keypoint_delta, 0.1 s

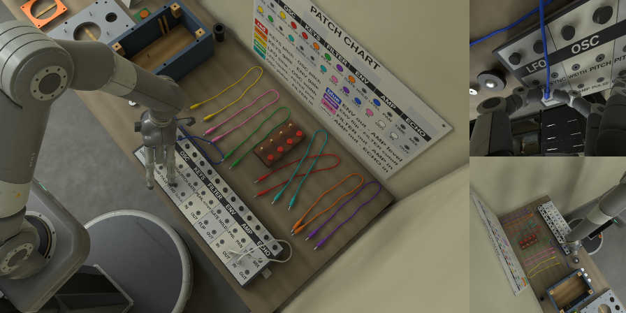R -262 1124 408, -28 95 -12, 22 -6 -97, 16, tips 0 -21 158, 30 122 160, 0 19 160, -30 124 157. Base. Camera 1184, -2 95 32, 100 2 0

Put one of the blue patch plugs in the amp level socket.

R497505500503500496501501504t500500500i500503497m500499501r500500500 B500500500
